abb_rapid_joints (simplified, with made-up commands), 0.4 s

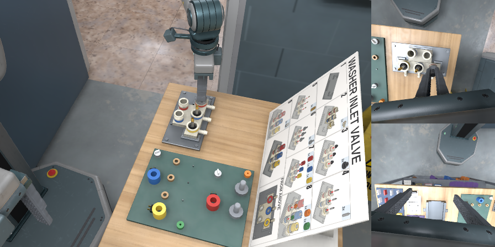R joints 101 56 -81 124 -75 101 -110, 475 -278 238, 0 0 -100, 0 100 0, 128. L joints 81 54 -85 109 -96 89 -105, 573 310 62, 0 0 -100, -35 94 0, 13. Torso joints 713. Camera 777 -346 776, -23 59 -78, 93 36 0
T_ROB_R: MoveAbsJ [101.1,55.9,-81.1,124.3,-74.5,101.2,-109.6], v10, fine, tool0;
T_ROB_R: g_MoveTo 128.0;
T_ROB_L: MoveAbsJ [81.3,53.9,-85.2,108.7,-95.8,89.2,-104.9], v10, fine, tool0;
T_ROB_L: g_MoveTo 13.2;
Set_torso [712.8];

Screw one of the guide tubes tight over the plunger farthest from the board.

T_ROB_L: MoveAbsJ [81.8,53.8,-85.9,108.4,-95.4,88.9,-160.3], v10, fine, tool0;
T_ROB_L: g_MoveTo 0.0;
